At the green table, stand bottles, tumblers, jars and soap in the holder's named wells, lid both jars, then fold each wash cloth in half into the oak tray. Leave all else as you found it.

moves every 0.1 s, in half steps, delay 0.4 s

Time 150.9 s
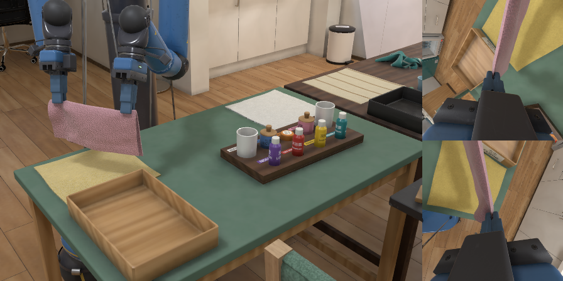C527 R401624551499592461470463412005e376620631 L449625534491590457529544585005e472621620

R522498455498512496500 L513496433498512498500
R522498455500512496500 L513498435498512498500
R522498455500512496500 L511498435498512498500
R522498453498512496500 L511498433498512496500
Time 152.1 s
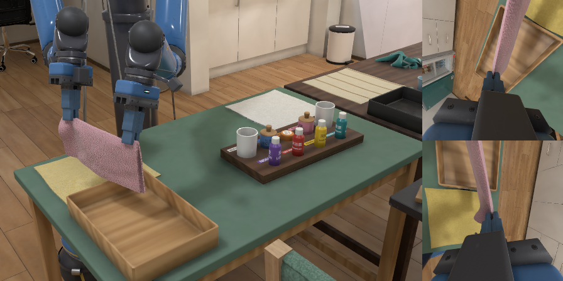C527 R417622518495591460443465426005e389609606 L457623488483590459555543571005e472607584

R526496455498512496500 L509498438498512498500
R526498457498512496500 L509498440498512498500
R524498457498510498500 L509496444496510500500
R520496463498508498500 L508496450496508500500
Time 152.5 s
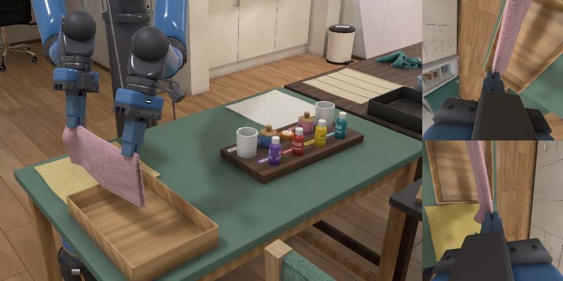C527 R422622509494591459437465431005e394603598 L459623475480589460561543566005e473599573

R517496469498508498500 L506496458498508498500
R513498473498508498500 L504496466498506498500
R511498479498506498500 L503498474498504498500
R507498486 L503498482498504500500
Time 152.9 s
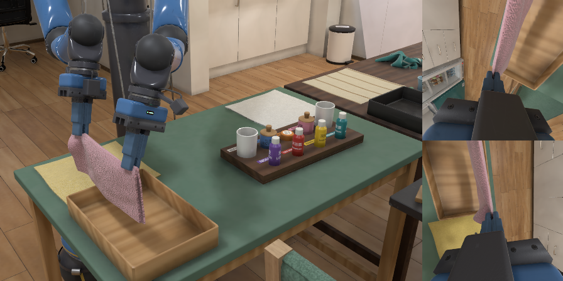C527 R428622498492591459430466438005e398595590 L461622460477589460567544559005e475588562

R504498492500502498500 L501498488
R502498496 L500498494500502500500
hold
hold
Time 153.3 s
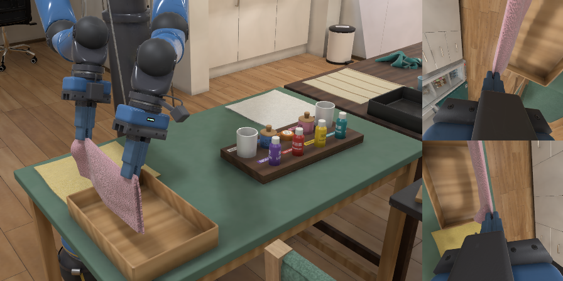C527 R431622492491591459426466442005e401589585 L462622452476589461571544556005e476578555

hold
hold
hold
R500500502
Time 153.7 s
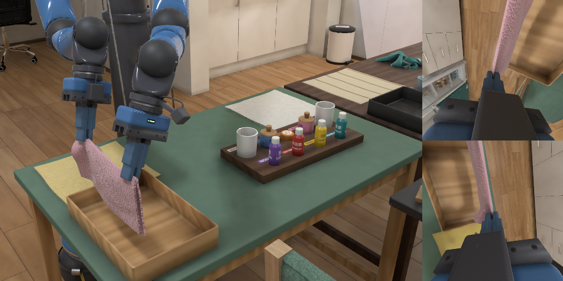C527 R431622491491591459426466442005e401588584 L462622451475589461571544555005e476575554

R500508502e500510500 L500508500e500510500
R500524500e502526500 L500524500e500526500
R500540500e500540500 L500540500e500540500
R500548500e500544502 L500548500e500544500
R500550500e500544502 L500550500e500542500
R500544500e500542502 L500544500e500540500
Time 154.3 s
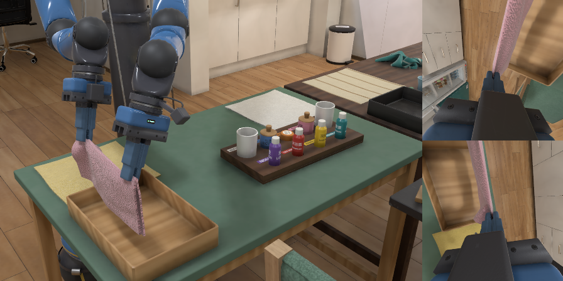C527 R431623491491591459426466442005e401589584 L462623451475589461571544555005e476576554

R498538502e500540500 L500538502e500540500
R498530502e502538500 L500530502e500538500
R500516500e502528498 L500516500e500530500
hold
